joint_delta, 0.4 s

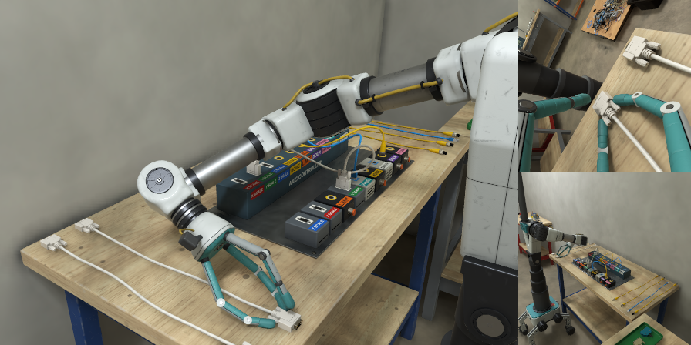R joints 70 5 -103 62 -54 100 -124, 294 105 17, -85 0 -53, 53 0 -85, 36, tips 0 -29 200, 20 9 200, -20 9 200. Torso joints 374. Base. Camera -21 609 532, 53 -74 -41, -82 -58 0

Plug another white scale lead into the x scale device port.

R522510500535508489521485t500500499i488499497m512500497 B500500500
